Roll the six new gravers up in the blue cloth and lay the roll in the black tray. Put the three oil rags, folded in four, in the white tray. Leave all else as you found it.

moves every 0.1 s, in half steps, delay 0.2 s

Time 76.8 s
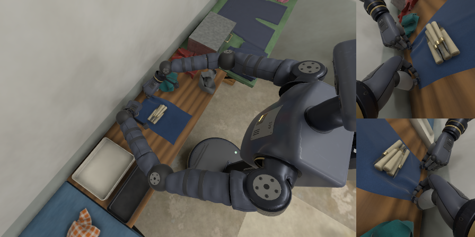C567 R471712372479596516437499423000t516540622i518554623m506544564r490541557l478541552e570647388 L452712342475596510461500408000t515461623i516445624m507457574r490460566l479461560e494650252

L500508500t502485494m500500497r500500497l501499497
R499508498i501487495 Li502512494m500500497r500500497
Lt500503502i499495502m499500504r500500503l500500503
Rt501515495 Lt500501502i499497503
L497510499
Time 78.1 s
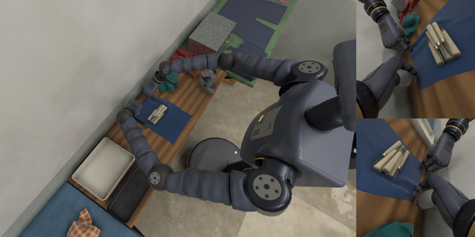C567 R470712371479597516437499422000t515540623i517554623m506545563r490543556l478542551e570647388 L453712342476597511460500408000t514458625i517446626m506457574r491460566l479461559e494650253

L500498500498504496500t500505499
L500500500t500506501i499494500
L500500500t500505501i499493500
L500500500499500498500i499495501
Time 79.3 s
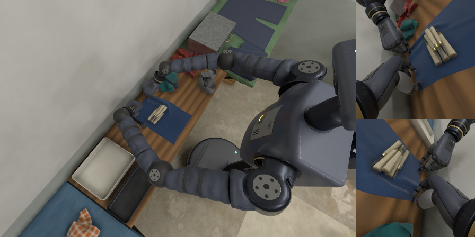C567 R470712371479597516437499422000t515540623i517554623m506545563r490543556l478542551e570647388 L454711342481598509456500410017t515475624i515431625m506456575r491460566l479461559e494649255

L500502500
L500508500
L498512501
L498508501
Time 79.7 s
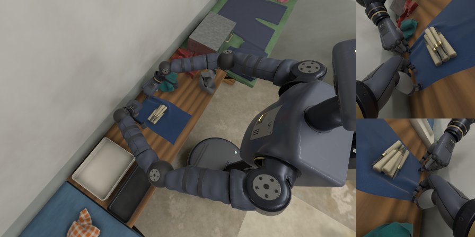C567 R470712371479597516437499422000t515540623i517554623m506545563r490543556l478542551e570647388 L454712341481598509456500410020t515477624i515429625m506456574r491460566l479461559e495649255

hold
hold
Li499499501
L497510499t500501501
hold
L497512499
Li499498500
Lt500501500
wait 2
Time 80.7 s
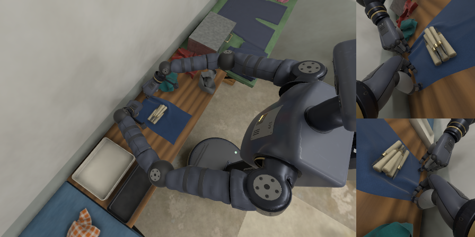C567 R470712371479596516437499422000t515540623i517554623m506545563r490543556l478542551e569647388 L454712342481598509456500410019t515477624i515429625m506457574r491460566l479461559e495649255

hold
Li500498500
L497510499
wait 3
Lt501494499i501505499m500500499
L498512501t501488498i501511498m500500497r500500497l500500497
Lt501484497i502515497
L500510500499500498500t502482495i502514496m500500497
L501510502t502486496i501510497m500500497r499500497l501500498
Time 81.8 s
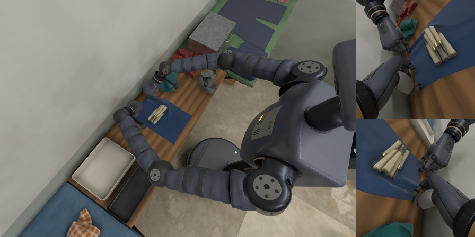C567 R470712371479596516437499422000t515540623i517554623m506545563r490543556l478542551e569647388 L453712341481598509456499410012t515473624i516435624m506457572r491460564l479460558e495649256

Lt500508502i498491503m500500503r499500503l500500503
L500508500t499514505m500501503l500501502
L497510499t499513504m500500504r500500504l500500503
Lt500502501i499497501m500499501r500500501
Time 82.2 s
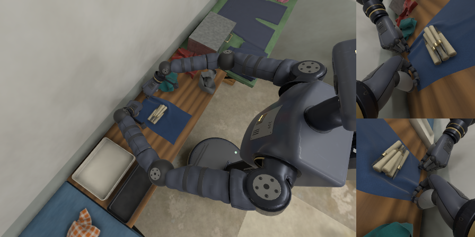C567 R470712371479596516437499422000t515540623i517554623m506545563r490543556l478542551e569647388 L454712342482598509456500410001t515465622i516441623m506457573r490460565l479461558e495649256

Ri503485494 Lt501495499i500505499m500500498r500500497l500499498
Lt501489497i501510497m500500497l501500497
Lt502486496i502513496m500500497l501500497
Rt502517494 L500512500t501491497i501506498m500500497r500500497l501499498
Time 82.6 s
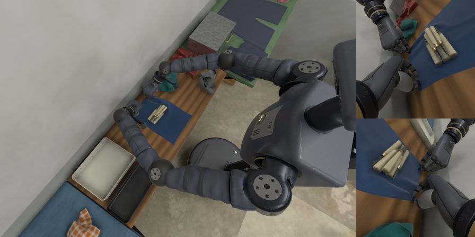C567 R470712371479596516437499423000t515540623i517554624m506545563r490543556l478542551e569647388 L454712342481598509456500410002t515466623i516441624m506457572r490460564l478460558e495649256

Lt501496499i500501500m500500497l500500498
R498502501500500500500 L498502501t500511504i498490504m500500502r500500502l500501504
R498502501t501518493i501484493 Lt501513504m500500502r500501503
Lt501514504i498490503
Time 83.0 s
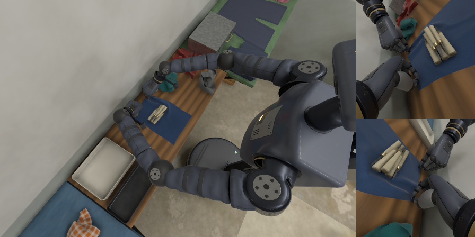C567 R470712371479596516437499423000t516540623i518554624m506545563r490543556l478542551e569647388 L453712342481598509456499410000t514460621i517448622m506457569r490460561l479460555e495649256

Lt501511502i499492502m500500502r500500502
Lt501509502i499493502m500500502
Lt501508501i499494501m500500502
R502496499 L497502497501500502500t502507501i499494501m500500502r500499501
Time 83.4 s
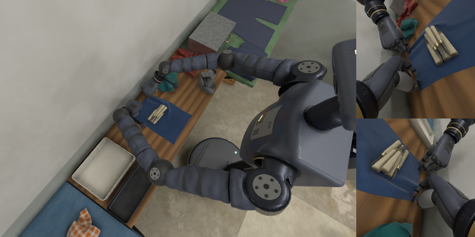C567 R470712371479596516437499423000t515540623i516554624m506545563r490543556l478542551e570647388 L453712342482598509456500410008t514470625i515438625m506457572r490461565l479461560e495649256

R506488499 L496496495502502504500t501504500
R509484501t502514495i502487495 L493494494t501505500i499494500
R509484501t501508498i501493498 L491494493501502502500t500499499i500500499
R506488499t501506498i501494498 L489496489502502504500t499499499i500499499
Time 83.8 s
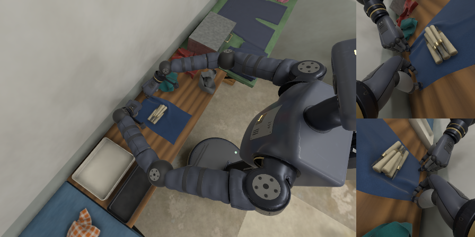C567 R471710371479596516437499423000t515540623i516554624m506545563r490543556l478542551e571647390 L452711341480598510455500411017t516477625i515433626m506457574r490460566l479461560e494649255

R504490500t501507498 L486498487t499497499i500501499
R504492500i501493498 L486500488t499501500i500497500
R502492499 L490500491t500502500i500497500
R502494499 L496504495
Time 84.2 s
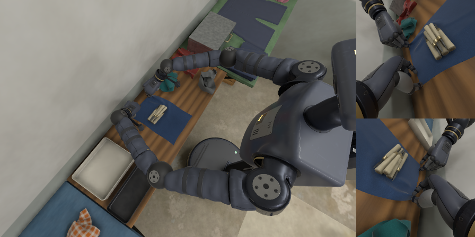C567 R472708371479596516437499423000t515540624i516555624m506545563r490543556l478542551e572646392 L450710339479597510454499411016t515476624i515432625m506457575r490460566l479461560e494648254

R503494501t501508497 L498510496
R503496501i501493497 L500510500
hold
hold
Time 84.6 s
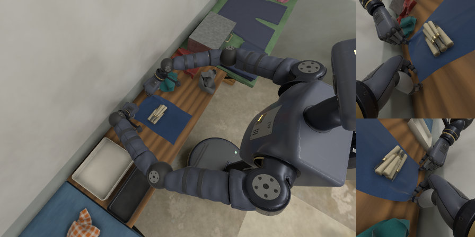C567 R473706371479596516437499423000t515540624i516554625m506545563r490543556l478542551e573645393 L449712338479597510454500411020t515478625i515429625m506457575r490460566l479461560e494649254

Li500499500
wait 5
Li500499501
Lt500499500
Li500498501
hold
hold
hold
Lt500501500
hold
Li499497500
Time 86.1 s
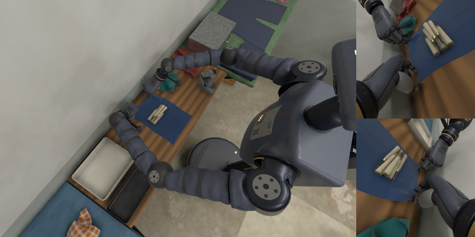C567 R473706371479596516437499423000t515540624i516554625m506545563r490543556l478542551e573645393 L449712338479597511454500411020t515478625i515429626m506457574r490460566l479461560e494649254

hold
hold
Li500498500
hold
hold
Li500498500
hold
hold
Lt500499500
hold
hold
Li500499500
hold
hold
Lt499499500i499500500
hold
hold
Li500501500
hold
hold
Lt501500499i501501500
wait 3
Lt500500501
hold
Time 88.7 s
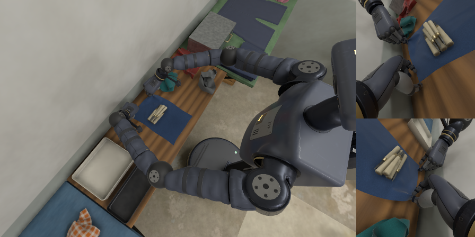C567 R473706371479596516437499423000t515540624i516554625m506545563r490543556l478542551e573645393 L449712338479597511454500411020t515478624i515429625m506457574r490460566l479461560e494649254

hold
Li500501501
hold
hold
L499504498
hold
hold
Li500500499
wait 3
Lt500501500
hold
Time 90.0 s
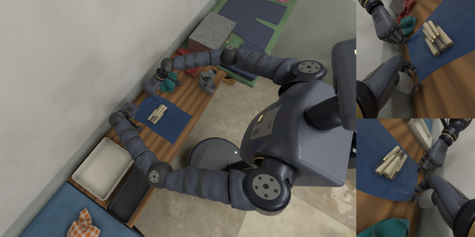C567 R473706371479596516437499423000t515540624i516554625m506545563r490543556l478542551e573645393 L449712338479597511454500411019t515477624i515429625m506457574r490460566l479461560e494649254

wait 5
Lt501501500i500499501
L499506503
L497508503
L497510503
hold
L498508501t499500500
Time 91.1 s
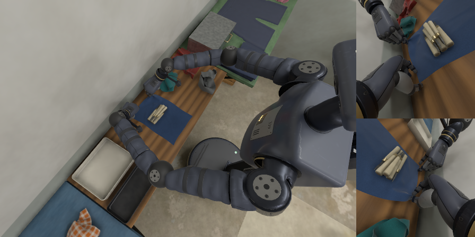C567 R473706371479596516437499423000t515540624i516554625m506545563r490543556l478542551e573645393 L449712339479597511454500411020t516479624i515430625m506457574r490460566l479461560e494649255

Lt499499500i499500500
L499508503t500495499i500505499m500500499r500500499l500500499
L499508503t501490498i501510498m500500497r500500497l500500498
L500508504t501483496i502516496l501500497
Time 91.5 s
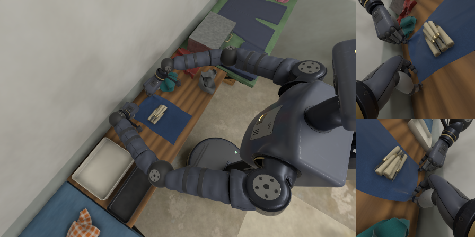C567 R473706371479596516437499423000t515540624i516554625m506545563r490543556l478542551e573645393 L449712339479597511454500411019t515478624i515431625m506457574r490460566l479461560e494649255

L499508503t502481495i503519494m500500497r500500497
L500508500t501485496i502516495m500500497r500500497l501499497
L501504502t501490497m500500497r500500497
L502504506t501493499m500500497r500500497l500500498
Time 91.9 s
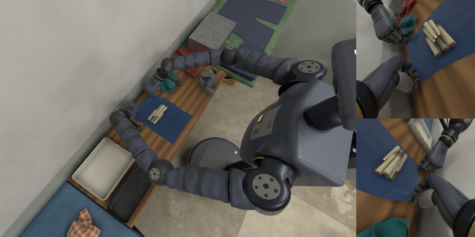C567 R473706371479596516437499423000t515540624i516554625m506545563r490543556l478542551e573645393 L449713340479597511454500411000t516461620i518449621m506457570r490460562l479461556e495649256

R500500500 L502506506m500500497r500500497l500500498
L502508506i501505499m500500497l500500498
L502508506m500500497r500499498l500499498
L502510506m500500497r500499498l500499498
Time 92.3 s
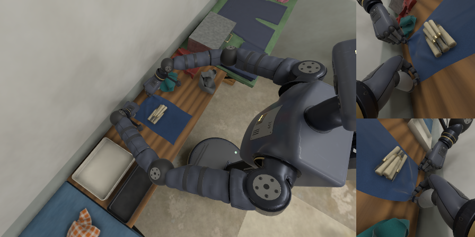C567 R473706371479596516437499423000t515540624i516554625m506545563r490543556l478542551e573645393 L449712340478597510454499411000t515460621i517449621m507457566r490460559l479460553e495649257

L502510506500500500500t501491498i501507498m500499498
L502510506t501490497i501508497r499499499l500499499
L503510507t502488496i502509496m500499499l500499499
L503510507t502486495i502511495m500499499r500498499
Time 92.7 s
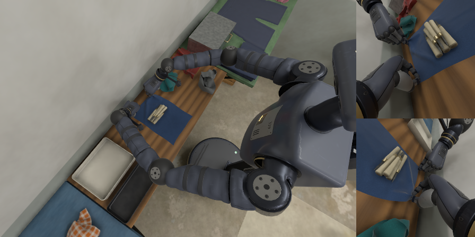C567 R473706371479596516437499423000t515540624i516554625m506545563r490543556l478542551e573645393 L449712341478597510454499411000t515461622i517450622m507456564r490459557l478459552e495649257

L503510507
hold
Lt502485495
Lt503485495
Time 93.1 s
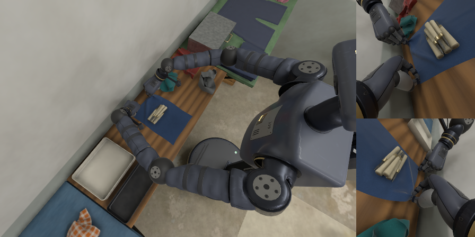C567 R473706371479596516437499423000t515540624i516554625m506545563r490543556l478542551e573645393 L450712342478597510454499411000t514460622i518451622m507455563r490457556l478459551e495649258

Lt501500502i498495503m500502512r500503510l501502509
L502512504
Lt501499502i499496503
L500514500t501496501i500499502
L500514500t501495500i500501501
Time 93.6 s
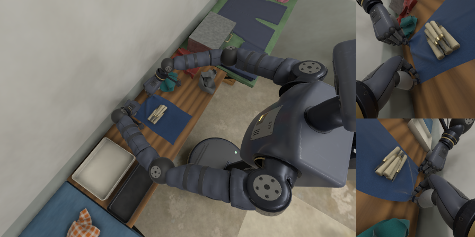C567 R473706371479596516437499423000t515540624i516554625m506545563r490543556l478542551e573645393 L450712342478597511454499411000t514461624i517449624m507457574r490460565l479461559e495649258

Lt501493500i500502500
Lt501493499i501504499
Lt501492498i500503499
Lt502487495i502511496m500500498r500499499l500500499
